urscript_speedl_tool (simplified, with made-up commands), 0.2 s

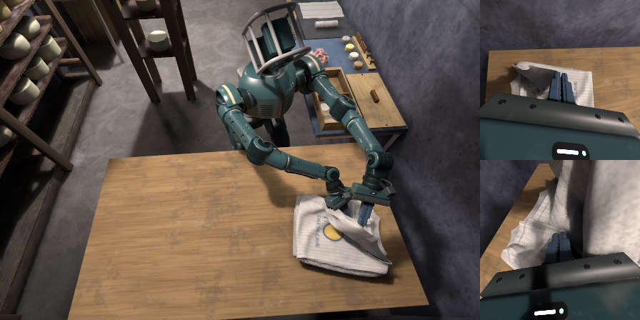R 420 997 322, 42 62 -67, -85 0 -53, 2. L 387 811 251, -19 66 -73, -97 0 25, 2. Base. Camera 1060, -2 85 52, 100 3 0

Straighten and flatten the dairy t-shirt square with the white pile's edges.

right: speedl(in_tool([-0.008, -0.002, -0.002, -0.03, 0.00, 0.02]), a=5)
right: rq_move(231)
left: speedl(in_tool([0.000, 0.000, 0.000, 0.00, 0.00, 0.00]), a=5)
left: rq_move(255)
set_base([0.000, 0.000, 0.00])
